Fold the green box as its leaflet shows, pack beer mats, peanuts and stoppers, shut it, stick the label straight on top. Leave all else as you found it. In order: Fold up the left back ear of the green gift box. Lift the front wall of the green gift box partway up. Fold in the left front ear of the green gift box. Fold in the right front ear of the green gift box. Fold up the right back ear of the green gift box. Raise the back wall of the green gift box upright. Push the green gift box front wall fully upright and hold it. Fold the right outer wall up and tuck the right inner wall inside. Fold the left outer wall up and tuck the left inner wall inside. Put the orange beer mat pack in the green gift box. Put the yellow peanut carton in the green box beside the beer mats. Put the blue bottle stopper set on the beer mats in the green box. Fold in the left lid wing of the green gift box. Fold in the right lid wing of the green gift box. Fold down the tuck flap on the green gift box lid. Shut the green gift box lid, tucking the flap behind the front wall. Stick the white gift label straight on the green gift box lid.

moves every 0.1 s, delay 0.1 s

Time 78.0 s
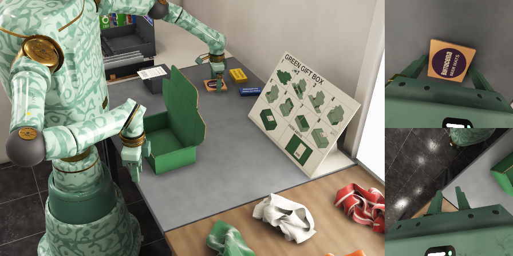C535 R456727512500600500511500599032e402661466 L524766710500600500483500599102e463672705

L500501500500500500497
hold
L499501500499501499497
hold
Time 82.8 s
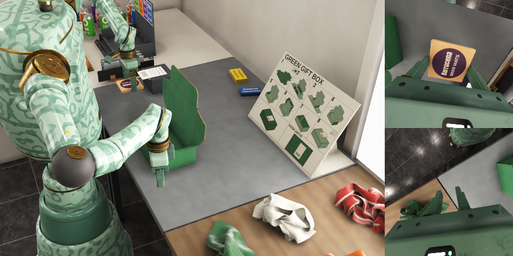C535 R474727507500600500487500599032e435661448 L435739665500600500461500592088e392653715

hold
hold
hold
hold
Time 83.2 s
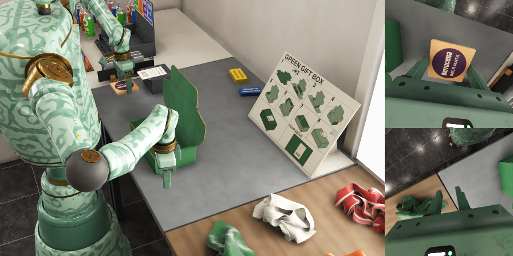C535 R478727506500600500481500598032e440661445 L430739662500600500455500589088e386653711

hold
hold
hold
L510500484
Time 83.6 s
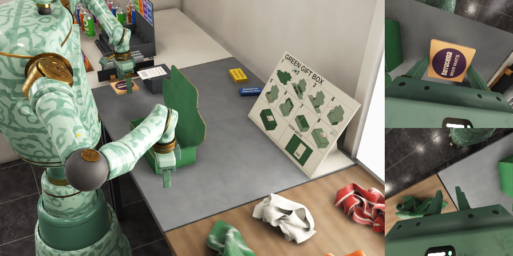C535 R478727506500600500481500598032e440661445 L430739662500600500455500590088e386653711

L520499466
L525499457
L525499458500501501500
L524499459
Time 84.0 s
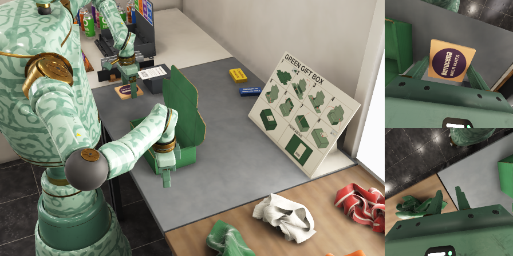C535 R478727506500600500481500598032e440661445 L437739651500600500455500590088e403654708

L524499459
L524499459
L525499459e546500467
L525499459
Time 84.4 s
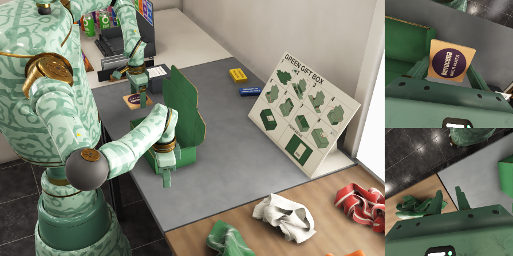C535 R478727506500600500481500598032e440661445 L448739633500600500456500590088e426656697

L525499459
L524499459500501500500
L524500461
L522506469
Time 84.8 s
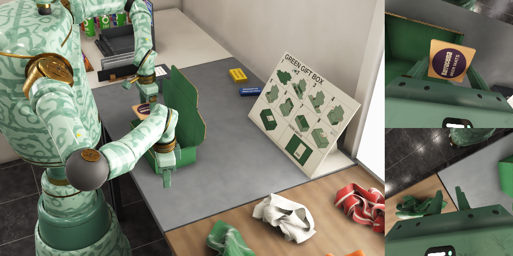C535 R478727506500600500481500598032e440661445 L459739616500600500456500590088e443656681

L518513480
L510510491
L503504498
hold
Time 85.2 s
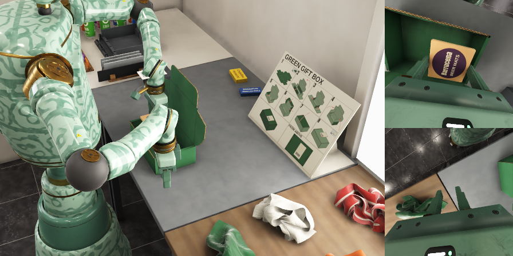C535 R478727506500600500481500598032e440661445 L466742606499600500457499590088e449659670

hold
hold
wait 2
L499499501
hold
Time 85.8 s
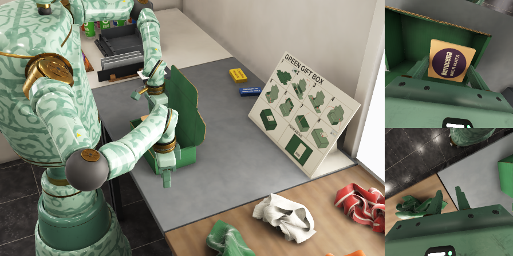C535 R478727506500600500481500598032e440661445 L466743606500600500457500590088e449660671

hold
hold
L501515497500501500500
L503530494
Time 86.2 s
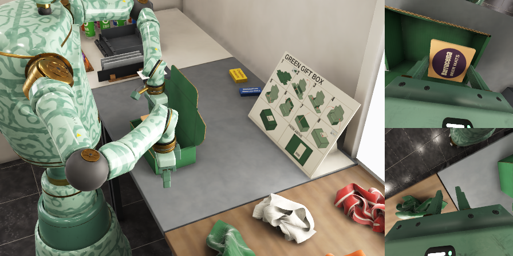C535 R478727506500600500481500598032e440661445 L466743606500600500457500590088e449660671

L502537495500501500500
L501536498
L500532500
L500526500
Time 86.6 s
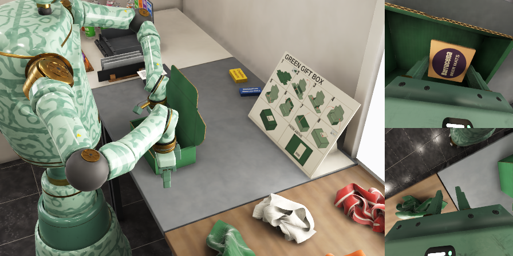C535 R478727506500600500481500598032e440661445 L467758604499600500458499591088e449669667

L500518500
L500511500
hold
L499501501500500499511
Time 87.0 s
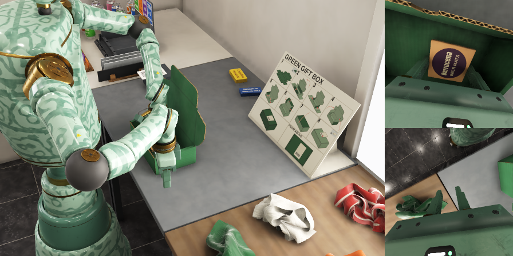C535 R478727506500600500481500598032e440661445 L467765604500600500458500591088e448675665

hold
hold
hold
L500496500
L500477500
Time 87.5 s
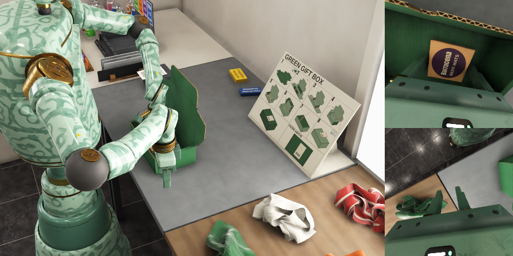C535 R478727506500600500481500598032e440661445 L467766605500600500458500591099e448675665

L500457500
L499448501
L497449504500501501497
L492458518500503501500
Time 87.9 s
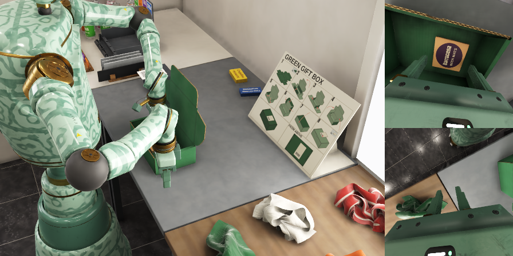C535 R478727506500600500481500598032e440661445 L467754605501600500458500591099e449666669

L487470533500505500497
L482482544500506500500
L479490548500507501497
L479493549500507501500
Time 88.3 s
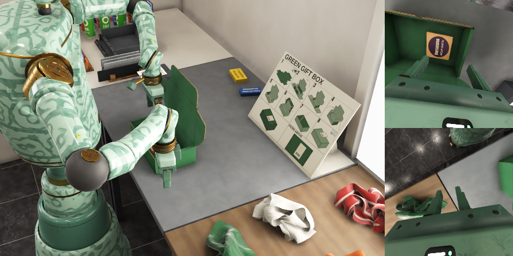C535 R478727506500600500481500598032e440661445 L462738616501600500464501593093e443656681

L480494550501507500497
L480493550501507500500
L479493550500507500497
L479494550500507500500
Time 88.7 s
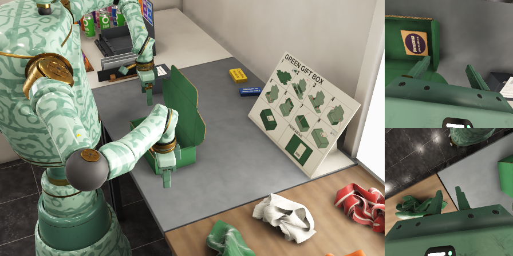C535 R478727506500600500481500598032e440661445 L454735637501600500474500596087e424653698

L480494550501507500497
L480493549501507500500
L480493549501507500497
L480494550501507500500
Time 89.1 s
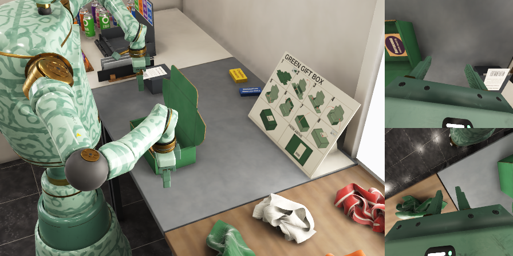C535 R478727506500600500481500598032e440661445 L446732658501600499484501599081e400651709

L481494550501507500497
L481494550501507500500
L482494546501506500500
L488496529501504501500
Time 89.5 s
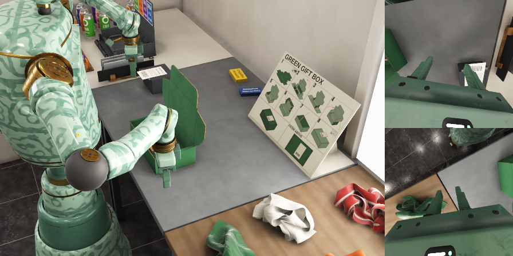C535 R478727506500600500481500598032e440661445 L438730676501600499493501600075e376651711

L496498511
L500500502500500500500
L500500499500500500497
hold
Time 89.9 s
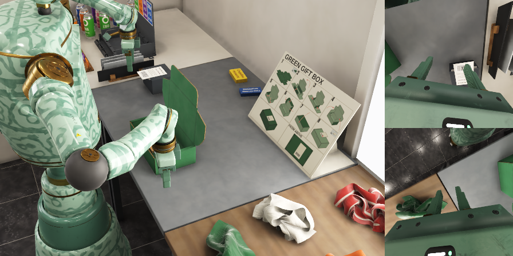C535 R478727506500600500481500598032e440661445 L434728687500600500498500600075e369651710

L500500500
B500502495
B500506485
B500510473
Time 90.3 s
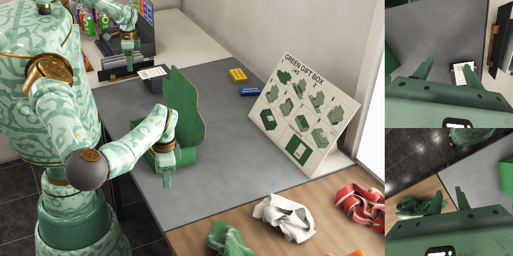C535 R477727506500600500481500598032e440661445 L434728687500600500498500600072e369651710

B500514463
B500517454
B500521445
B501524437
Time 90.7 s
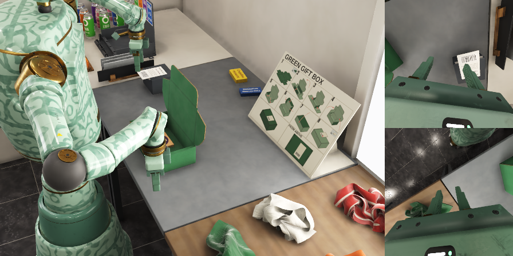C535 R469727502500600500491500600032e426661446 L445728686500600500508500600072e383651716

B501526430
B501528425
B501529421
B502530419
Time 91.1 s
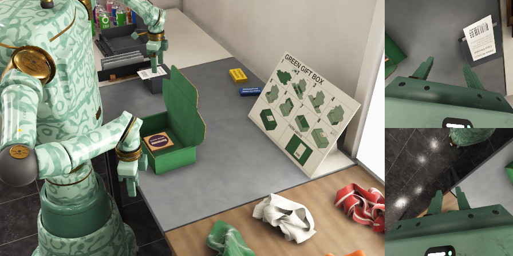C535 R452727497500600500511500599032e399661450 L465728682500600500528500596072e410651724

B502531418
B501531419
B501530421
B501528425
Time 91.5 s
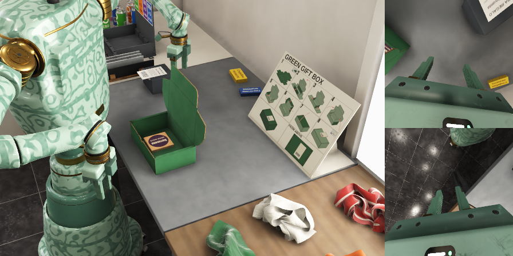C535 R434727495500600500532500595032e368661463 L485728674500600500547500588072e445651726

B501526430
B501523436
B501521444
B500518453
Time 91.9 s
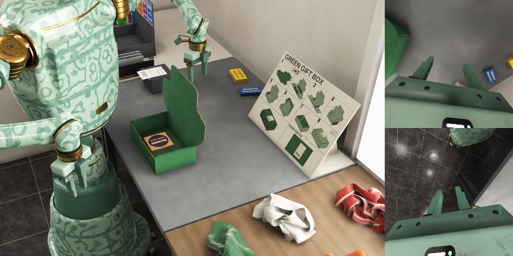C535 R413727498500600500553500585032e344661479 L505728659500600500567500574072e474651721

B500514463
B500510473
L499499499 B500506484
hold
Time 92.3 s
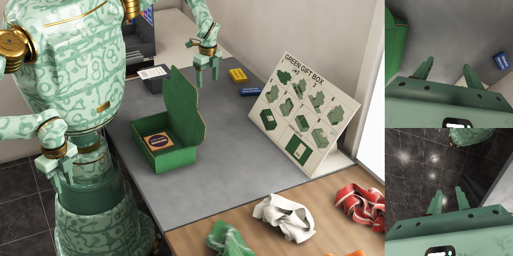C535 R404727501500600500563500578032e333661490 L514728651500600500575500566072e490651715

hold
hold
hold
hold
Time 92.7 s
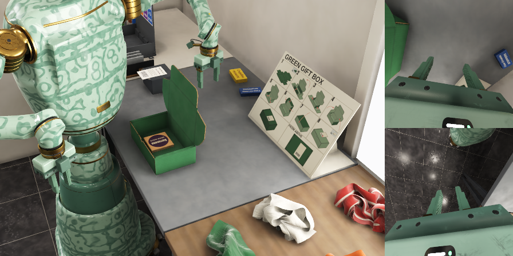C535 R403727501500600500564500577032e332661491 L514728650500600500576500565072e491651715

L509503521500503500511
L519506541500507500500
L523508551500509499500
L523508552500509499500
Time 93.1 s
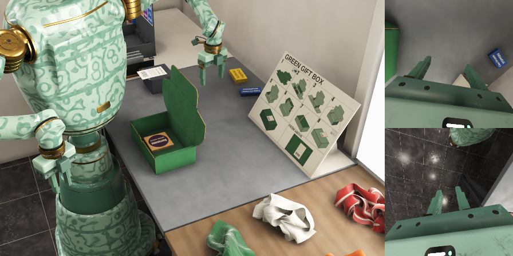C535 R403727501500600500564500577032e332661491 L519730661499600500580501560083e486651719

L523508551500508499500e479502513
L523508550500508499500e483504510
L523508551500509499500e487505507
L523508551500509499500e492503505
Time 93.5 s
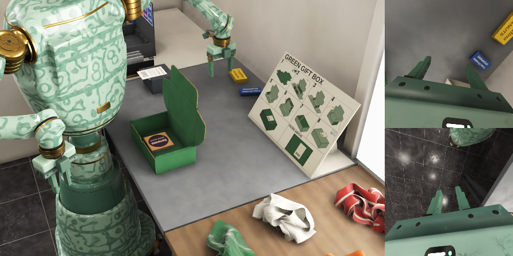C535 R403727501500600500564500577032e332661491 L528734682500600499586501550083e477651724

L523508551501509499500e497503502
Re500500501 L524508551501509499500e501503499
L523508550501509499500e505504497
L523508550501509499500e511504494
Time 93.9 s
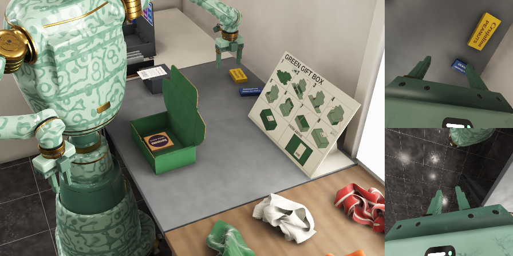C535 R403727501500600500564500577032e332661491 L538737704500600499592501539083e475653725

L523510551501508500500
L523513547500508500500
L516523535500506499500
L510530522501504499500
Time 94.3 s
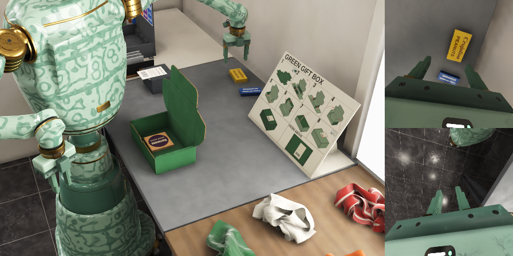C535 R403727501500600500564500577032e332661491 L547742724499600499596501528083e481654722

L505522511
L503508504
hold
hold
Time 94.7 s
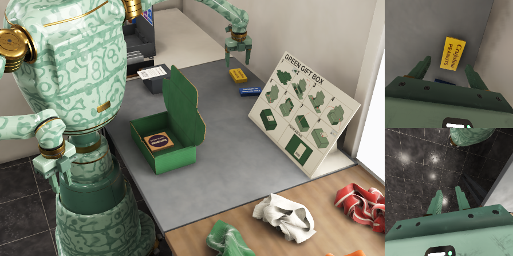C535 R403727501500600500564500577032e332661491 L549749728500600500597500525083e490653715

hold
hold
L501500499
L500500498
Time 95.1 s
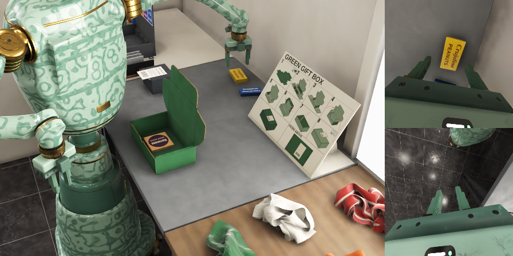C535 R403727501500600500564500577032e332661491 L549749728500600500597500525083e490653715

hold
hold
L500499500
hold
L501507500500500500497
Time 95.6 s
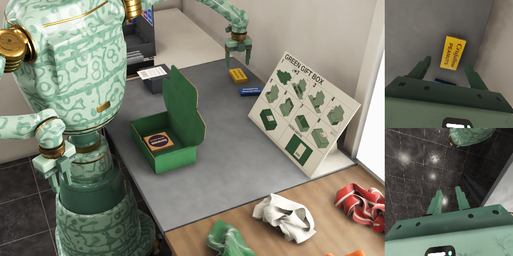C535 R403727501500600500564500577032e332661491 L549749728500600500597500525083e490653715

L504521500e520506479
L505529500500501500497e524515474
L503528500e517520478
L501524500500500500497e509522484
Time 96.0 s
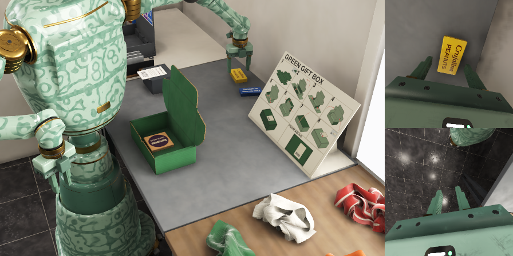C535 R403727501500600500564500577032e332662491 L551758727500600500597500524078e497656708

L500522501e503525489
L499518501501500500496e499522494
L499509502
hold
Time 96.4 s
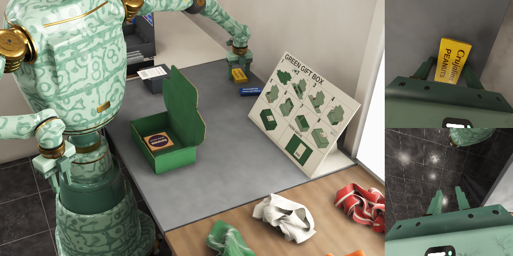C535 R403727501500600500564500577032e332661491 L551766727500600500597500524071e499666703

L499502501500500500497
hold
L499502501500500500497
hold
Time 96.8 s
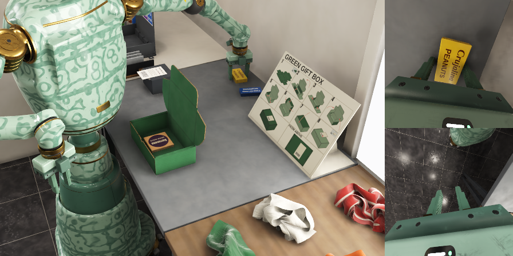C535 R402727501500600500564500577032e332661491 L551766727500600500597500524065e499666703

L499502501500500500497
hold
L500502501500500500497
hold
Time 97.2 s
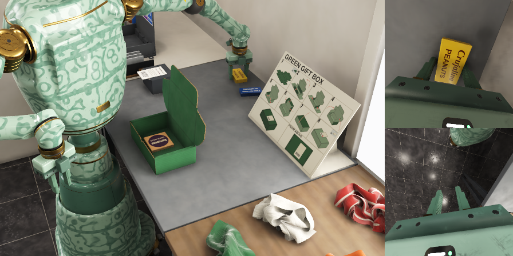C535 R402727501500600500564500577032e332661491 L551766727500600500597500524060e499666703

L500502501500500500497
hold
L499502501500500500497
hold
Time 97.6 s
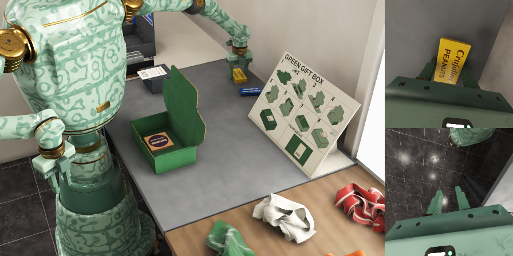C535 R402727501500600500564500577032e332661491 L551766727500600500597500525055e499667703

L499502501500500500497
hold
hold
L500502501500501500497
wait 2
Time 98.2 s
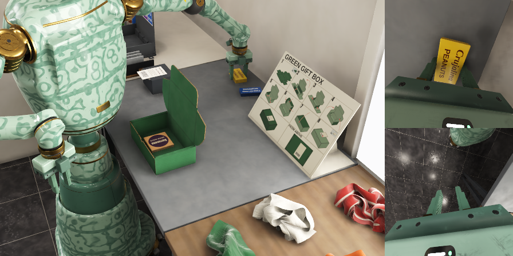C535 R402727501500600500564500577032e332661491 L551766727500600500597500524054e499667703

L500482500
L500462500
L499451499
L497451496
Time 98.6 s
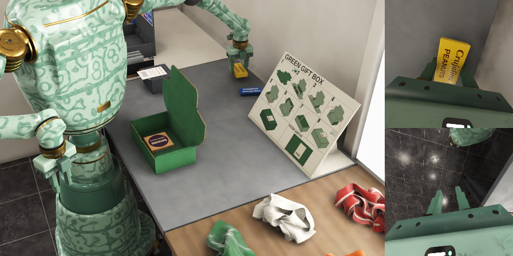C535 R403727501500600500564500577032e332661491 L551756728500600500597500524054e497659708

L493456487500499500500
L487462476500497500500
L481473465500496500500
L477483458499495501500
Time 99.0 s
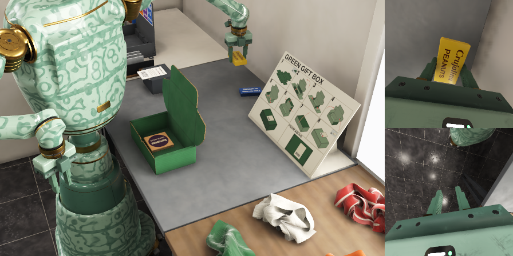C535 R403727501500600500564500577032e332661491 L547739721501600500596499527054e485648719

L475490454499494501500
L474492454499494501500
L474492454499494501500
L474492453499494501500
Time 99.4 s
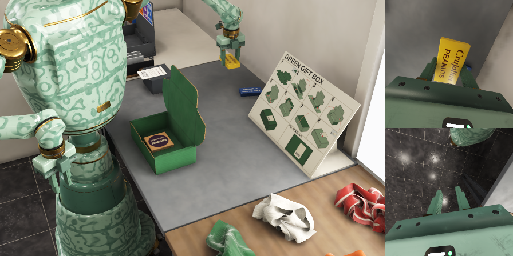C535 R403727501500600500564500577032e332661491 L537735702501600500594499535054e479643723

L473492454500494501500
L474493454500494501500
L474493454499495501500
L474493454499495501500e507507496
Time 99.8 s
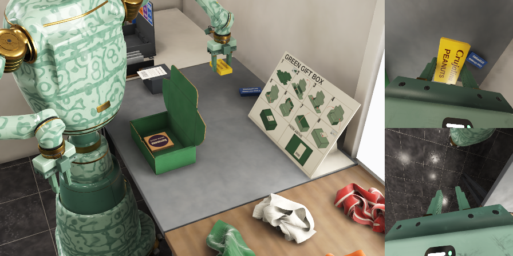C535 R403727501500600500564500577032e332661491 L527731683501600501590499543054e478640723

L474492454499494501500
L476492458500494501500
L484495474
hold
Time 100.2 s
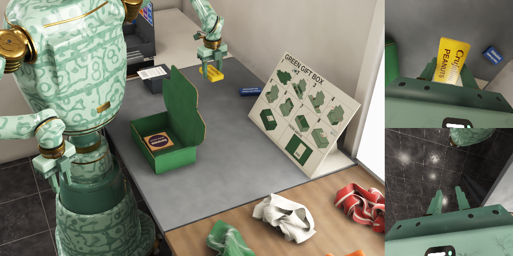C535 R403727501500600500564500577032e332662491 L517728665501600501587499550054e482643721

L500500499
L500500501499500501500
hold
hold
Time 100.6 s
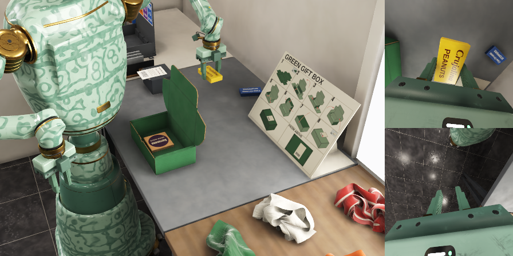C535 R403727501500600500564500577032e332662491 L517728664500600500587500550054e483643721

hold
L500500500
B500499502
B500496509
B500492519
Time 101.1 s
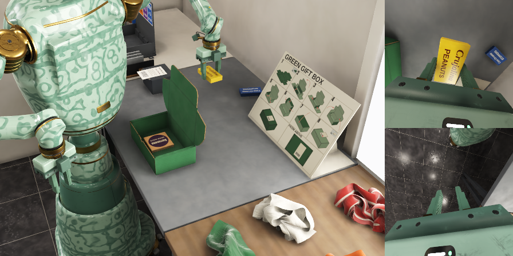C535 R403727501500600500563500577032e332662491 L517728664500600500586501550054e483643721

B501488530
B501485540
B501481549
B502478557
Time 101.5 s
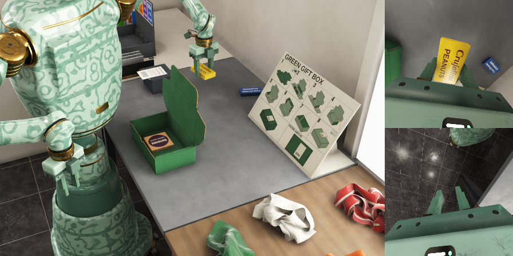C535 R409727498500600500557500582032e340662483 L510728670500600500582500557054e471643724

B502475564
B502472571
B502470576
B503469580
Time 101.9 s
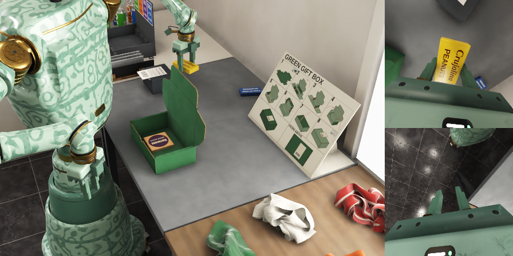C535 R427727495500600500538500592032e359662467 L489728684500600500568501573054e445643728

B503468582
B504467583
B504467582
B503469581
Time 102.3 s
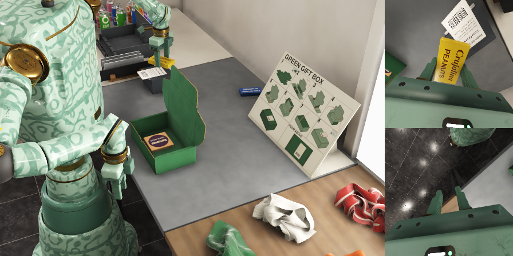C535 R448727495500600500515500599032e389662452 L463728693500600499549500587054e409643725

B502470578
B502471573
B502473567
B502476561
